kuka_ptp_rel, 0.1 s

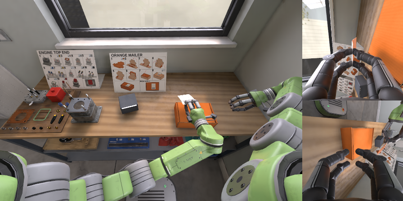R joints 49 79 -9 11 99 -154 -67, 506 -489 1002, 3 74 -67, 2 67 74, 14, tips 18 -15 147, 18 15 147, -18 15 147, -18 -15 147. L joints -67 5 44 53 -43 -92 103, 505 -220 1033, 96 8 -26, -26 -8 -96, 0, tips 18 4 145, 18 -6 145, -18 -5 145, -18 4 145. Torso joints 727. Base. Head 0 52. Camera 109 -4 1567, 62 0 -79, 0 -100 0

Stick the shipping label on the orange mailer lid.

R: PTP_REL {A1 -0.03, A2 0.10, A3 0.42, A4 -0.85, A5 -0.72, A6 0.73, A7 -0.81}
R: GRIP(14.6)
L: PTP_REL {A1 -0.61, A2 4.14, A3 -1.45, A4 -3.35, A5 2.11, A6 0.58, A7 -1.36}
